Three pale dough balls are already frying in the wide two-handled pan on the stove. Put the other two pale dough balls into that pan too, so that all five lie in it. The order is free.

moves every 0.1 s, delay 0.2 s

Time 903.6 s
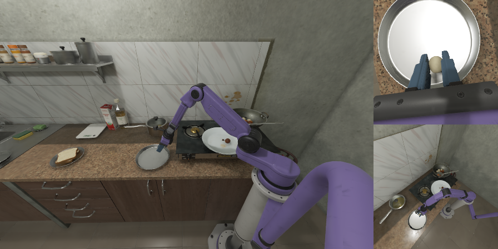C532 R459645402450587501502500600023e519540381

R521472510500505500500
R528467513500507500500
R533466516500509500500
R537468518500510500500
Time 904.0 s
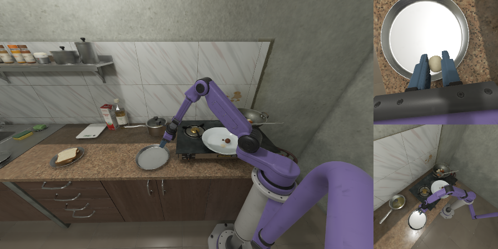C532 R465636405450587503506500600023e526532381

R539471518500511500500
R541473519500512500500
R542475520500512500500
R543477521500512500500
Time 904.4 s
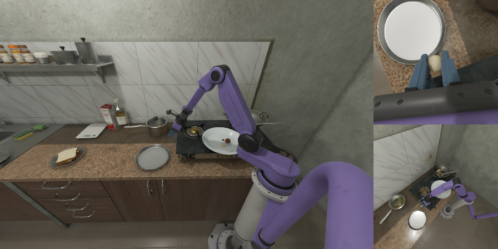C532 R481621413451586511521500598023e541520378

R544479522500513500500
R545480522500514500500
R546482521500514500500
R546483521500514500500
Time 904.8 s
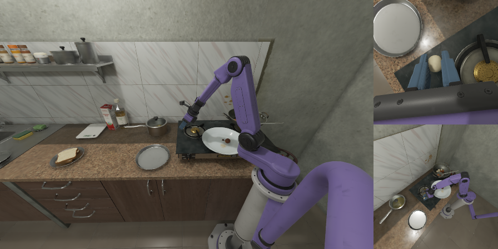C532 R500611422453586520539500592023e555512374

R546484522500514500500
R547486522500514500500
R548487523501515499500
R547488522501514499500e519497496
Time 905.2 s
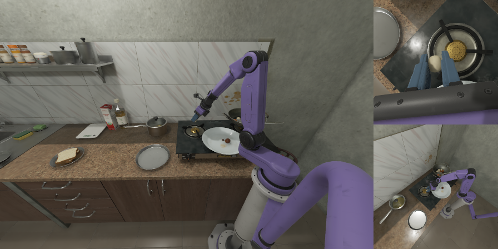C532 R520603432458586530558500581023e567509370

R548489522500514500500
R548491522500514500500
R548492523501514500500
R549493523501514500500
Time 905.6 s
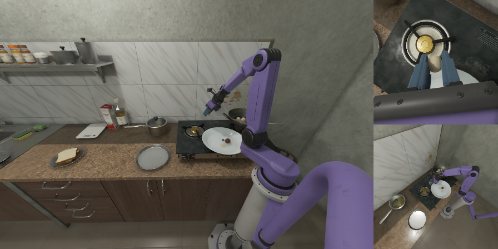C532 R542597442466586539574500567023e575507368

R549494522500514500500
R549495522500513500500
R549497522501513500500
R549499522501512500500
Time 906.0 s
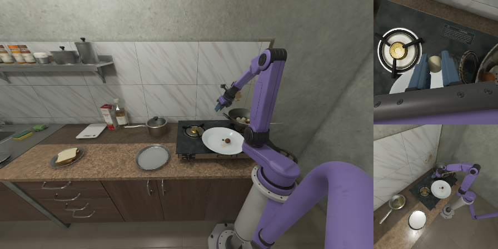C532 R563594452475585545587500549023e581507370

R550501522500511500500
R549503521500511500500
R548506521500510500500
R547509521501509500500
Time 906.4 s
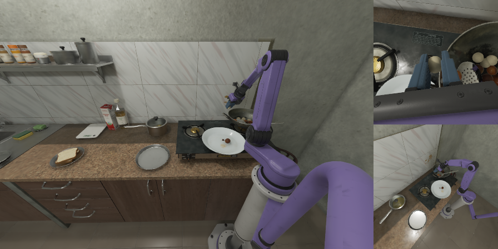C532 R585593462483585550595500532023e587509377

R543512519501507500500
R534513515500504500500
R526513511
R518511508
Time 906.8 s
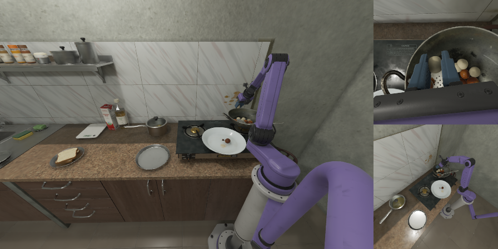C532 R606597471490585552598500519023e596512387

R511508505
R504504502
hold
hold
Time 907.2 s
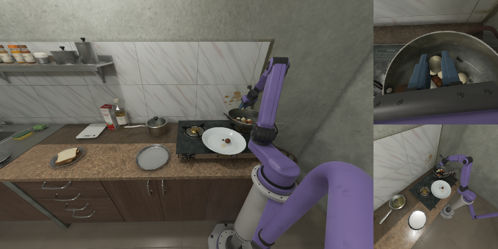C532 R615602475490585552598500518023e602515393

R500505501
R500511502
R500519503
R499525503
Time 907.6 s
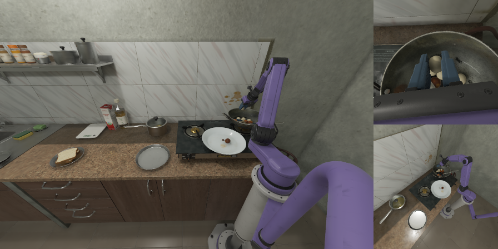C532 R615603475490585552598500518023e602516394

R499526503
R500523502
R500518502
R500514501
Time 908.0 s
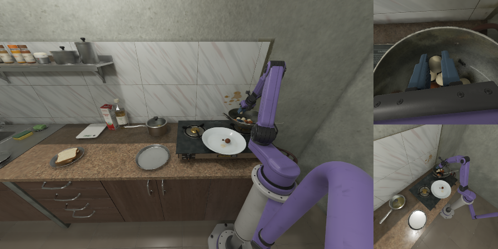C532 R615613477490585552598500518023e604520400

R500510501
R500506501
hold
hold
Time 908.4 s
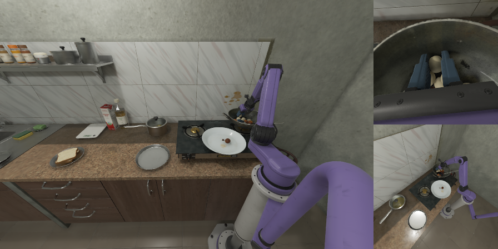C532 R615620477490585552598500518023e605523403

hold
hold
hold
hold
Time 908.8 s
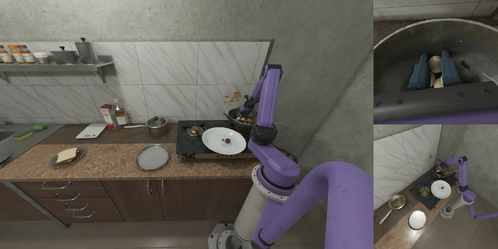C532 R615620478490585552598500518023e605523404

R500500500501500500511
hold
hold
hold
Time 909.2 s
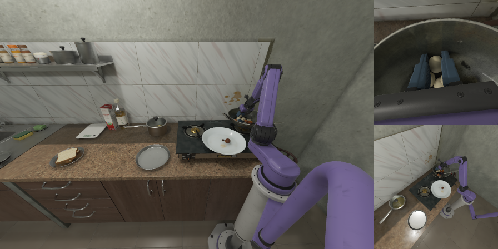C532 R615620478490585552598500518023e605523404

R500499500
R500494499
R500486498
R500474497
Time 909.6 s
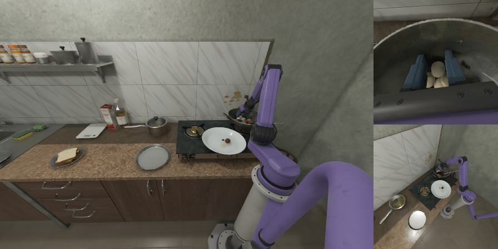C532 R615620478490585552598500518034e605523404

R501462495500500500516
R502454492
R502449489499500500540
R502450486499500500540
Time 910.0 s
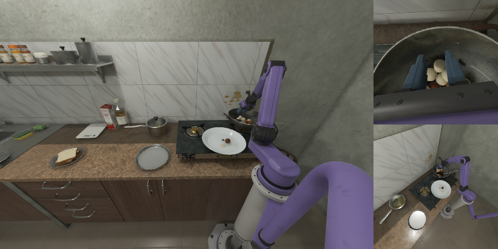C532 R615609476490585553598500518034e603518397

R503453485500500500540
R503460487500500500526
R502469489500500500520
R501479493
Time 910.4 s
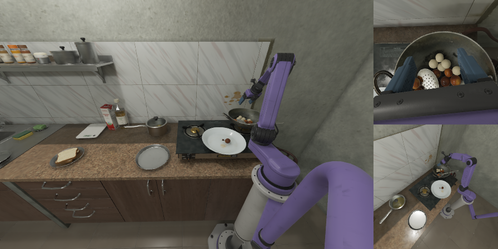C532 R616587470490585552598500518074e599511383

R501487496
R500494498
hold
hold
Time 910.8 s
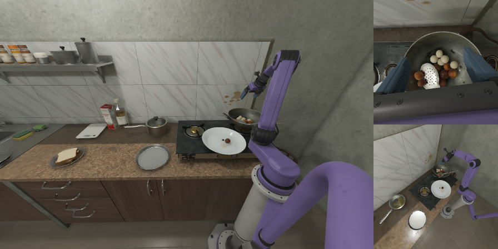C532 R617577467490585552598500518094e598509377

hold
hold
hold
hold
